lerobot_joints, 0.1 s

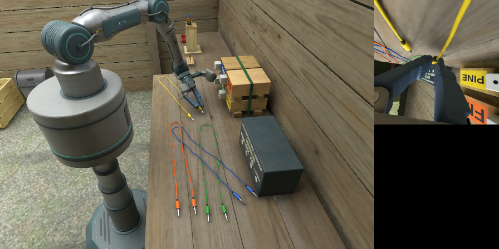R joints -35 83 78 121 -64 -10, 544 127 43, 20 -80 -56, 98 15 14, 11. Torso joints 410. Camera 193 -873 810, 20 74 -65, 96 -29 -4
{"j1.pos": -35.1, "j2.pos": 82.8, "j3.pos": 78.5, "j4.pos": 121.0, "j5.pos": -64.1, "j6.pos": -9.7, "grip.pos": 12, "t1.pos": 409.6}

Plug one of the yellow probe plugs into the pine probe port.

{"j1.pos": -35.2, "j2.pos": 81.5, "j3.pos": 79.7, "j4.pos": 121.4, "j5.pos": -64.5, "j6.pos": -10.0, "grip.pos": 0, "t1.pos": 409.6}
